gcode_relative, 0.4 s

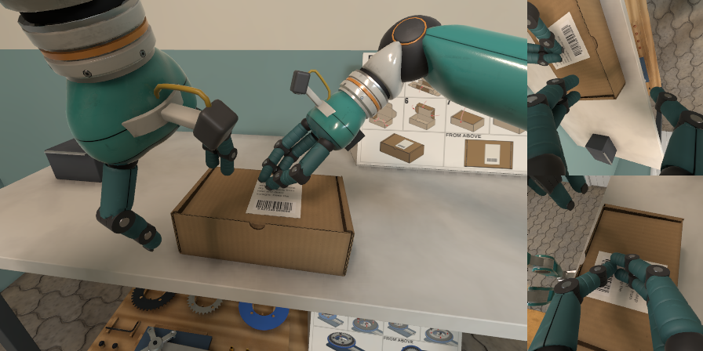R 519 -60 891, 0 70 -71, 100 2 1, 0, tips 0 -6 144, 12 2 146, -12 6 145. L 436 45 922, 38 -13 -91, -71 60 -38, 92, tips 0 55 145, 12 -54 147, -12 -54 147. Base. Head -6 27. Camera 200 -10 1064, 88 -10 -46, -11 -99 0

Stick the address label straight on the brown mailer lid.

T1 G91 G1 X-17.9 Y5.6 Z-21.9 A0.0 B0.0 C0.0 S0.2
T1 M100 (index) 0.0 -1.0 -1.0
T2 G91 G1 X-10.9 Y59.9 Z12.1 A6.0 B4.1 C-14.2 S92.3
